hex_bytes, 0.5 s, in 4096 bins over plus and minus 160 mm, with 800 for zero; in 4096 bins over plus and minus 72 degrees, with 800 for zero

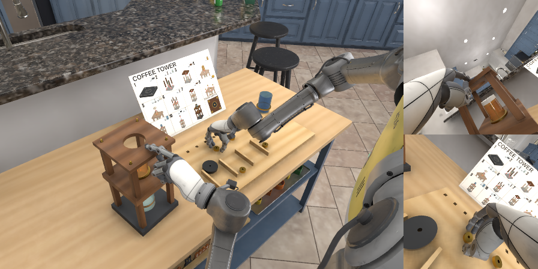R 80 797 856, 0 100 0, -77 0 64, 32, tips 15 26 134, 25 74 135, 6 74 135, -11 43 71. L -106 579 525, -75 50 44, 43 86 -26, 0, tips 27 -85 102, 31 -119 131, 5 -44 70, -11 -40 63. Base. Camera 836, 2 65 76, 100 -2 0

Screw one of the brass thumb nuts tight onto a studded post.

80080182A800800800F268128D37C27F478A7E180077B7D88008037EA800800800800800800FFF800800800800800800800800800800800800800800800
